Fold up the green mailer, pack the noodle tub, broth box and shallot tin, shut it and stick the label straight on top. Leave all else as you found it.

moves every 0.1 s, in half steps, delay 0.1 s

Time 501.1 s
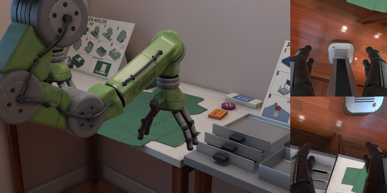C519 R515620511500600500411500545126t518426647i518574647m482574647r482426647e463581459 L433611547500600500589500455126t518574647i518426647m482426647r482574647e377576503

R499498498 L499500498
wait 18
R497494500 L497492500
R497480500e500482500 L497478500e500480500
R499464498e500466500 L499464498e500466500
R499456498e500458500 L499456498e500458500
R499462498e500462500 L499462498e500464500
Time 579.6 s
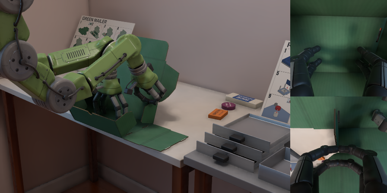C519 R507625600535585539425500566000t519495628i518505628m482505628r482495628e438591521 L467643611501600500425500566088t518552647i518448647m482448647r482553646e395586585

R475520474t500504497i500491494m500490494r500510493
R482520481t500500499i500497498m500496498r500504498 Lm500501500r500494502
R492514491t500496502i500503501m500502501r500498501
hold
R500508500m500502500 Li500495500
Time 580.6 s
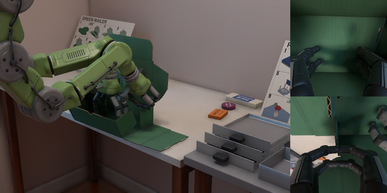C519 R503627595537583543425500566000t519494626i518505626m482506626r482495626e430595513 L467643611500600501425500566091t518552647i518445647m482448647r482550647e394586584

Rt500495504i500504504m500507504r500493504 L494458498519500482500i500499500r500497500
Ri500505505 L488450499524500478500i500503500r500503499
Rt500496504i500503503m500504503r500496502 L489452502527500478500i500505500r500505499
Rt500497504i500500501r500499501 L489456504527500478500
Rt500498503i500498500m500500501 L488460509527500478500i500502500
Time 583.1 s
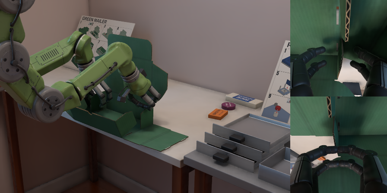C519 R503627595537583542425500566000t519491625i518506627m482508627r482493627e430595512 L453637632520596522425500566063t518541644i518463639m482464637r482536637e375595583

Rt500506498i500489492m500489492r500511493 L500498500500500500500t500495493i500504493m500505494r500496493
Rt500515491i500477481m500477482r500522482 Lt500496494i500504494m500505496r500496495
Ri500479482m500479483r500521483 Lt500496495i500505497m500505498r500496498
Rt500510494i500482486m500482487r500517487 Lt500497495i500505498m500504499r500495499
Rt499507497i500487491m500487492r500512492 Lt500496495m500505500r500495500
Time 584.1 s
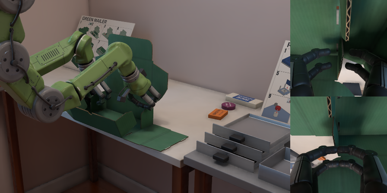C519 R503627595537583542425500566000t518490626i518506627m482509627r482492627e430595512 L453637632520596522425500566036t518528631i518477630m482478631r482522630e375595583

Rt500510495i500483487m500483488r500516488 Lt500495500i500505500m500505500r500495500
Rt500515491i500477481m500476482r500523482 Lt500495500i500505500m500505500r500495500
Rt500512493i500481484m500481485r500519486 Lt500496500i500505500m500505500r500495500
Rt500510494i500483486m500483487r500517488 Lt500496500i500505500m500505500r500495500
Rt500506497i500487491m500488492r500512492 Lt500496500i500505500m500505500r500495500
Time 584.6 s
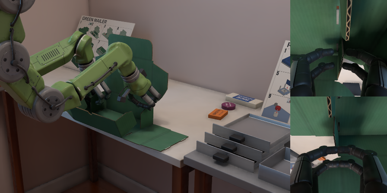C519 R503627595537583542425500566000t519493625i518504625m482506625r482495625e430595512 L453637632520596522425500566021t518521631i518484631m482485631r482515630e375595583

Rt500503499i500492495m500493496r500507496 Lt500495500i500505500m500505500r500495500
Rt500499502i500498499m500498499r500502500 Lt500495500i500505500m500505500r500495500
Rt500495504i500504503m500504503r500496503 Lt500495500i500505500m500505500r500495500
Rt500493505i500507504m500507504r500493504 Lt500495500i500505500m500505500r500495500
Rt500501500i500496497m500496497r500503497 Lt500495500i500505500m500505500r500495500
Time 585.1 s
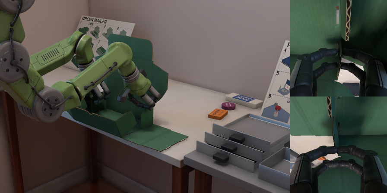C519 R502627595537583542425500566000t519491625i518506627m482508627r482493627e430595512 L453637632520596522425500566008t518514631i518490631m482491631r482509631e375595583

Rt500510495i500483486m500483487r500517487 Lt500495500i500505500m500500499r500500499
Rt500515491i500476480m500476481r500523481 Lt500495500m500500499r500501499
Rt500512493i500481484m500481485r500519486 Lt500497498i500505497m500507496r500493496
Rt500508496i500485489m500485490r500515490 Lt500490492i500516488m500519488r500481488
Rt500504498i500490493m500490494r500510494 Lt500484486i500525478m500528478r500472479
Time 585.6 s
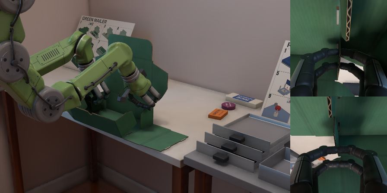C519 R503627595537583542425500566000t519493625i518504625m482506625r482495625e430595512 L453637632520596522425500566000t518509630i518494630m482493630r482507630e375595583

Rt500500501i500495497m500496498r500504498 Lt500482485i500527475m500529475r500471476
Rt500497503i500501501m500501501r500499501 Lt500483486
Rt500493505i500507504m500507504r500493504 Li500528475
Rt500495504i500504503m500504503r500495503 Lr500470475
Rt500503499i500492494m500491494r500509495
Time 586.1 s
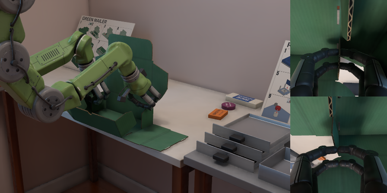C519 R503627595537583542425500566003t519490626i518508628m482511628r482490628e430595512 L453637632520595522425500566000t518508630i518494630m482493631r482508630e375595583

Rt500513492i500479482m500478483r500521483
Rt500515491i500477480m500477481r500523481
Rt500511494i500482486m500481486r500519486
Rt500507497i500486491m500487491r500514491
Rt500503499i500491494m500492495r500508495
Rt500499501i500496498m500497498r500503498
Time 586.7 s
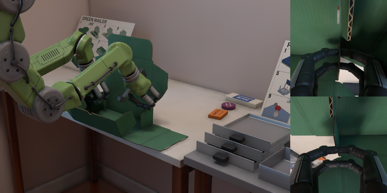C519 R503627595537583542425500566000t519493625i518504626m482506626r482495625e430595512 L453637632520595522425500566000t518508630i518494630m482493631r482508630e375595583

Rt500496504i500502502m500503502r500497502
Rt500493505i500506504m500507504r500493504
Rt500500501i500496498m500496498r500503498
Rt500509495i500484487m500484488r500516488
Rt500515491i500477480m500477481r500523481
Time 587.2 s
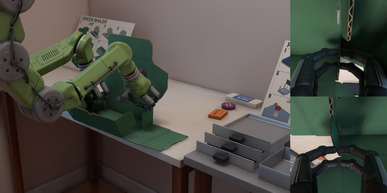C519 R503627595537583542425500566000t519491625i518505627m482508627r482493626e430595512 L453637632520595522425500566000t518508630i518494630m482493631r482508630e375595583

Ri500481484m500481485r500519485
Rt500509495i500484488m500484489r500515489
Rt500505498i500489492m500489493r500511493
Rt500502500i500494496m500494497r500505497
Rt500498502i500499500m500500501r500500501 Lt500484487i500528474r500470476
Rt500494504i500506503m500506503r500494503
Ri500504502m500505502r500495502
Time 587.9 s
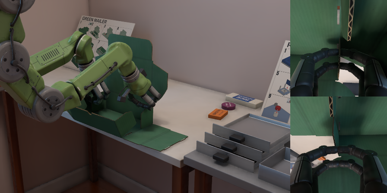C519 R503627595537583542425500566000t519492625i518504626m482507627r482494626e430595512 L453637632520595522425500566000t518508630i518494630m482493631r482508630e375595583

Rt500503499i500492494m500492494r500508494
Rt500512493i500480483m500480484r500520484
Rt500515491i500478482m500478482r500522483
Rt500513493i500480485m500481486r500519487
Rt500509496i500484489m500484490r500515490
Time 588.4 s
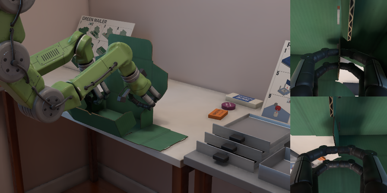C519 R503627595537583542425500566000t519493624i518504625m482507625r482495624e430595512 L453637632520595522425500566000t518508630i518494630m482494631r482508630e375595583

Rt500505498i500489493m500489494r500510494
Rt500502500i500494496m500494497r500505497
Rt500498502i500499500m500500499r500499500
Rt500494504i500506503m500506503r500494503
Ri500504502m500505502r500495502
Rt500503499i500493494m500492495r500508495
Rt500512493i500480483m500480484r500520484
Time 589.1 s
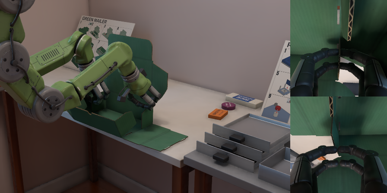C519 R503627595537583542425500566001t519490626i518507628m482510628r482491627e430595512 L453637632520595522425500566000t518508630i518494630m482494631r482508630e375595583

Rt500514492i500478482m500478483r500522483 Li500528473
Ri500480484m500481486r500519486
R498502499499502502500t500511494i500481486m500482487r500518487
R494488491488502509500t500505497i500490492m500489492r500510493
R488474483480500517500t500492503i500508501m500506501r500493502
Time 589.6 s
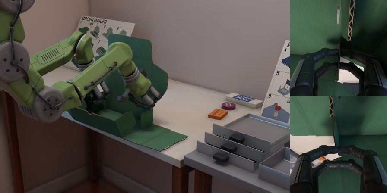C519 R503627595537583542425500566000t519493625i518504625m482507625r482495625e430595513 L453637632520595522425500566000t518508630i518494630m482494631r482508630e375595583

R482470474473500522500t500481506i500521505m500518505r500481505
R477482468470500527500t500480507i500523506m500520506r500479506
R475492466467500530500t499488503i500516504m500514504r500485504
R477500468464500531500t499497500i500506501m500505501r500494501
R477508470466500529500t500501499r500499500
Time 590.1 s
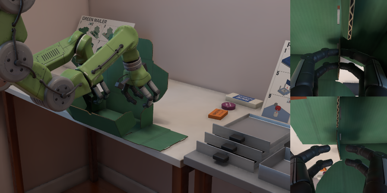C519 R497623587516597518425500566035t519474631i518525631m482524631r482476630e439586522 L453637632520596522425500566000t518508630i518494630m482494631r482508630e375595583

R479514474468500529500t500502500i500499500m500499500r500501500
R486510485478500519500i500498500
Rt500502500
Rm500499500r500501500
Rt500501500i500499500
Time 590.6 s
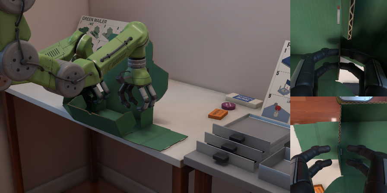C519 R493626582500600500425500566032t518476630i518524631m482524630r482476630e443581526 L453637632520596522425500566000t518508630i518494630m482494631r482508630e375595583

Rm500499500
R498500499t500501500i500499500r500501500
R497500498i500499500m500499500
R495500496t500501500
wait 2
Lt500484488i500528472
hold
R497510498t500504500i500495500m500495500r500504500
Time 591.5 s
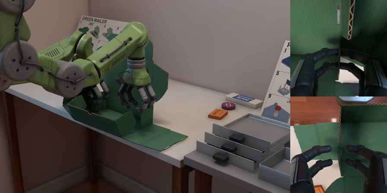C519 R493626582500600500425500566029t518478630i518522631m482522630r482477630e442581526 L453637632520596522425500566000t518508630i518494630m482494631r482508630e375595583

R492532497500502500500
R491550498t500504500r500504500
R496554499t500499500m500499500r500501500
R498544499t500502499i500495498m500496498r500504498
R498528499t500503500i500495500m500495500r500504500
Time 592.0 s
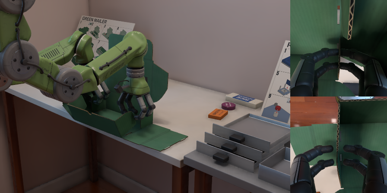C519 R492635581500600500425500567020t518482630i518518630m482518630r482481630e441585525 L453637632520596522425500566000t518508630i518494630m482494631r482508630e375595583

R498514499r500504501
Rt500504500i500496501m500496501r500503501
Rt500504501i500496501m500496501r500504501
Rt500504500i500495500m500495500r500505500
Rt500504500i500495500m500495500r500505500
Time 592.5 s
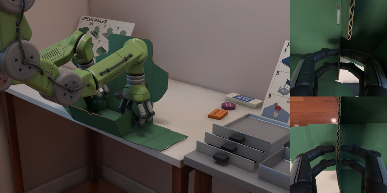C519 R492639581500600500425500567009t518486630i518512631m482512631r482486630e441587524 L453637632520596522425500566000t518508630i518494630m482494631r482508630e375595583

Rt500504500i500495500m500495500r500505500
R499502502t500504500i500495500m500495500r500505500
R501508506t500499500i500499500m500499500r500501500
R503514510t500502497i500495496m500495496r500505496
R503518510t500506496i500490493m500490493r500510493
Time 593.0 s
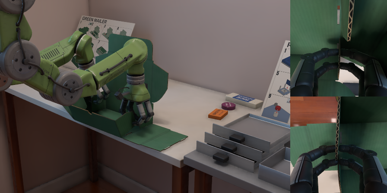C519 R492640582500600500425500567001t518490631i518506631m482507631r482491631e441587525 L453637632520596522425500566000t518508630i518494630m482494631r482508630e375595583

R503520510t500508495i500488492m500488492r500513492
R501524506
R502530504 Li500529471r500470476
R502536501
R500538500r500512494
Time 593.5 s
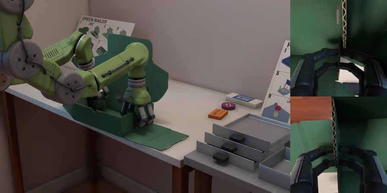C519 R493644585500600500425500566000t518491629i518505629m482507629r482492629e442588527 L453637632520595522425500566000t518508630i518494630m482494631r482508630e375596582

R500534497
R496526495
hold
hold
Rt500509496i500486492m500485492r500515492 Lt500488491i500524478m500523482r500476483
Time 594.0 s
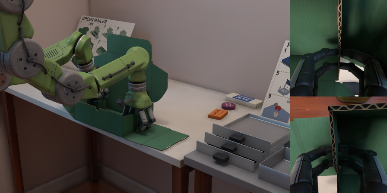C519 R493647585501600501425500566000t518491629i518505628m482507629r482492629e443588527 L453637632521595523425500566000t518508630i518494631m482494631r482508630e375596582

Rt500515491i500478484m500477484r500523484 Lt500496497i500510494m500509495r500491496
Rt500518488i500474479m500473479r500527479 Lt500501500i500499500m500500501r500499500
Lt500501500m500499500r500501500
Lt500502500i500498500m500498500r500502500
Rt500518488 Lt500502499i500498499m500498499r500502499
Lt500506499i500493499m500493499r500506499
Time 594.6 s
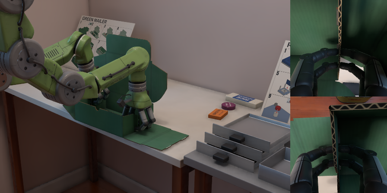C519 R493647585501600501425500566000t518491628i518506628m482507629r482492629e443588527 L453637632520595522425500566002t518510631i518492631m482492631r482509631e375595583

Lt500509500i500489500m500488500r500512500
Lt500507500m500490500r500512500
Lm500494500r500510500
Lt500501500r500507500
Lr500504500
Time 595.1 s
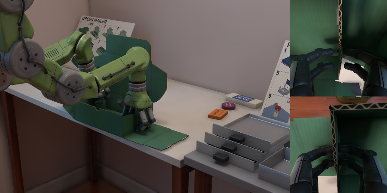C519 R493647585500600501425500566000t518491628i518506628m482507629r482492629e443588527 L453637632520595522425500566021t518519630i518482631m482481631r482522630e375595583

Lr500502500
L500496500r500499500
L500492500
L502484501r500497500
L501478498
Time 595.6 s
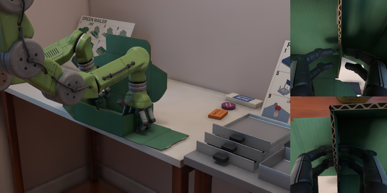C519 R493647585500600501425500566000t518491628i518506628m482507629r482492629e443588527 L453635632520595522425500566022t518519630i518481631m482481631r482523630e375595583

L500464497r500497500
L498452493
L501452478500504503500
L505462464499508504500
L506462462498518509500
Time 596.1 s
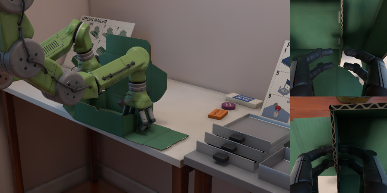C519 R493647585500600500425500566000t518491628i518506628m482507629r482492629e443588527 L453625629520596522426499568022t518519630i518481631m482481631r482520630e377594583

L504456468498528513500t500503500i500496499m500497500r500503500
L496458479499544512500t500509500i500491499m500491500r500508500
L490468487499560512500t500514502i500486502m500486502r500514503
R496522495 L485474494500566510500t500514507i500483510m500483510r500517510
L486474495500568510500t500516515i500483515m500483515r500517515
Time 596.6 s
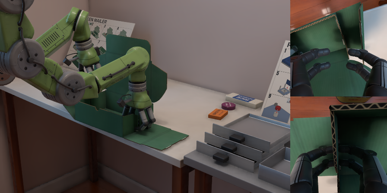C519 R493647585500600501425500566000t518491628i518506628m482507629r482492629e443588527 L451614622518597514462494592048t518532633i518468634m482468634r482532634e379589583

L485478496500568510500t500515513i500481513m500482513r500518513
L487482498501568508500t500516508i500482507m500483507r500517507
L488488499504568505500t500511502i500488502r500512502
L488490499505568504500t500507500
L489492502506568499500t500505500
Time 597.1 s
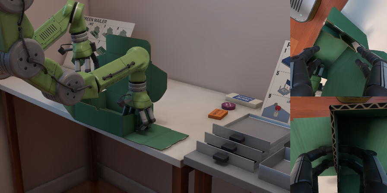C519 R493647585500600501425500566000t518491628i518506628m482507629r482492629e443588527 L448610621518598505524491597093t519553647i518445647m482445647r482555647e378585585

L489494502507568498500
L489494502508568496500
L489494502506568495500
L490496503505568496500
L489498504507568498500
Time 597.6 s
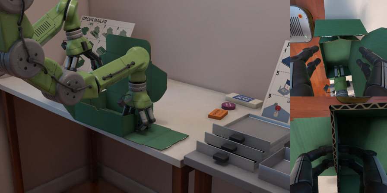C519 R493647585500600501425500566000t518491628i518506628m482507629r482492629e443588527 L445608621523597498575484564096t519557647i518444646m482445647r482556647e374583585

L489498504508568496500
L489500504508566493500
L491502506510566490500
L491504506512566487500
L490506507514564485500
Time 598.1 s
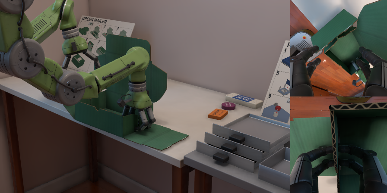C519 R493647585500600500425500566000t518491628i518506628m482507629r482492629e443588527 L442608623527596492596474508096t519557647i518444646m482445647r482556647e370581585

L491510506514564485500
L491514506514566485500
L490516507514566485500
L491516508514564485500
L492516507511560486500
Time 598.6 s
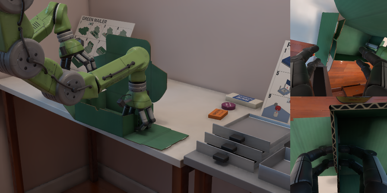C519 R493647585500600500425500566000t518491628i518506628m482507629r482492629e443588527 L439611624532594486582465455096t519557647i518444646m482445647r482556647e367582585

L495512504507538490500
hold
hold
L503500500500500500500
hold
L502504501
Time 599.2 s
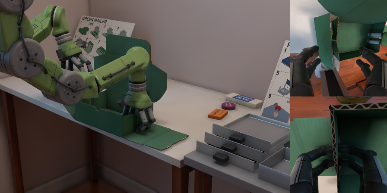C519 R493647585500600500425500566000t518491628i518506628m482507629r482492629e443588527 L438613625534592483567463436096t519557647i518444646m482445647r482556647e365582585

L494528508500500503500
L488554513502500504500
L490570510
L498572503
L505562496
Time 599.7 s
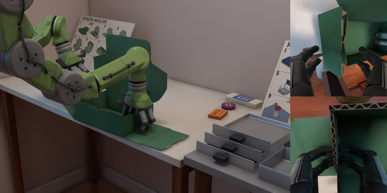C519 R493647585500600500425500566000t518491628i518505628m482507629r482492629e443588527 L436624627533593483568465436096t519557647i518444646m482445647r482556647e364585585

L509546492
L515528486
L522512481
L520492483
L517480488500500497500
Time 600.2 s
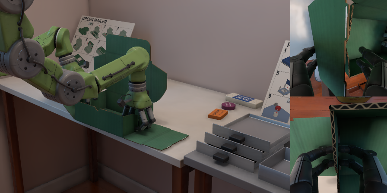C519 R493647585500600500425500566000t518491628i518506628m482507629r482492629e443588527 L440632623533593483568465436097t519557647i518444646m482445647r482556647e364588583

L514474488498500496500
L517472488498500496500
L519472484495500496500
L520476483495500496500
L520478483495502496500
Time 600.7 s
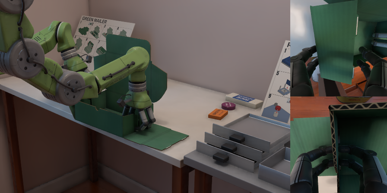C519 R493647585500600500425500566000t518491628i518505628m482507629r482492629e443588527 L444626620536592481567461437097t519557647i518443646m482445647r482556647e365587583

L520482483496502495500t500497499m500502499r500498500
L518486486t500494500i500506501m500504500r500495501
L514492488498500499500t500488500i500515501m500513501r500486501
L510496493t500478499i500533499m500531499r500469498
Lt500476498i500537496m500535497r500465496
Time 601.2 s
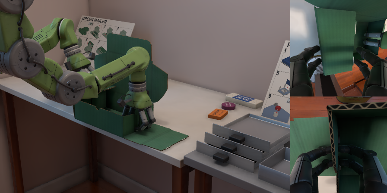C519 R493647585500600500425500566000t518491628i518505628m482507629r482492629e443588527 L448622616538590479565458437081t519547647i518450647m482451647r482547647e367586583

L503502500t500477496i500536492m500536492r500466492
L502504497t500516501i500493500m500493500r500517501
R495522496499502502500 L506508495t500516501i500488500m500488500r500523501
L506512495500500497500i500482501m500482501r500528503
L503510502501500498500i500489499m500489499r500511500
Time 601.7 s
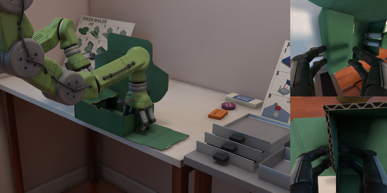C519 R493647585500600500425500566000t518491628i518505628m482506629r482492629e443588527 L448623616538590479565458437067t519543646i518460646m482460646r482537646e367586583

L499508504503500500500t500498497i500496500m500496500r500501497
L501510506504500498500t500495500i500510500m500509500r500491499
L501510506504500498500t500487499i500524497m500524497r500480497
L502510507506500499500t500477497i500538492m500538492r500468493
L504510505506500499500t500476494i500537489m500537489r500467490
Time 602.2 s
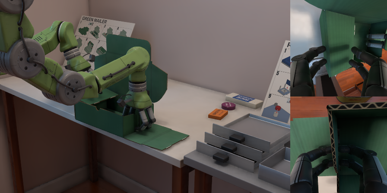C519 R494647585501600500425500567000t518491628i518505628m482506629r482492629e443588527 L448625619539591483565460435044t518530644i518470644m482470644r482525643e366588583

L508510503506500499500t500480494i500533488m500533488r500472490
L510514500506500499500t500496499i500519494m500520494r500488496
L514516498507500498500t500509504i500504500m500504500r500503502
L515516496508500496500t500514505i500498501m500499502r500507503
L516514499508500496500t500510501i500496498m500497499r500510501
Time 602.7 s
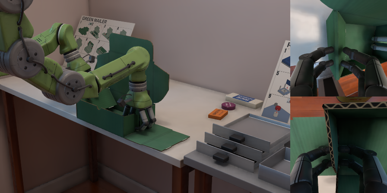C519 R494647585501600500426500567000t518491628i518505628m482506630r482491630e443588527 L448628621539591489565464433027t518522643i518479643m482479642r482515641e365589582

L513512502508500496500t500512498i500479501m500480501r500514490
L512512507510500497500t500510492r500512489
L508510509510498497500t500502488r500506491
L506506512511498496500t500497490i500493501r500501497
L505504514512498497500t500495494r500496499
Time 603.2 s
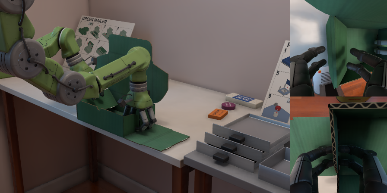C519 R494647585500600500426500568000t518491628i518505628m482506630r482491630e443588527 L451630622541591496565468431056t519531634i518460644m482460643r482527631e365590581

L505506516517496500500
L507508518522494504500t500499500r500497500
L508512516526492505500t500498500
L508514516526490505500t500497500r500500501
L509524514526490505500t500497500
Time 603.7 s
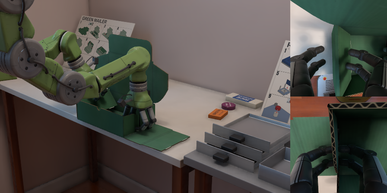C519 R494647585500600500426500567000t518491628i518505628m482506630r482491630e443588527 L453633628539591517570483430053t518526630i518458645m482459643r482525631e364591578

L512526511525492504500t500497500
L508520506516496502500
R491522496 Lr500499499
hold
hold
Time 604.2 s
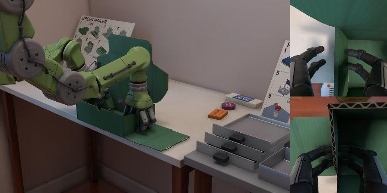C519 R494647585500600500426500567000t518491628i518505628m482506630r482491630e443588527 L454636629536588529572493431050t519523630i518458645m482459643r482526631e364592576

Lt500506503i500501500m500501500
Lt500505503i500514498m500514498r500490496
Lt500495500i500532492m500531492r500479490
L499500502t500483493i500545483m500543483r500470482
Lt500482491i500537483m500535483r500475484
Lt500506503i500485501m500488501r500506507
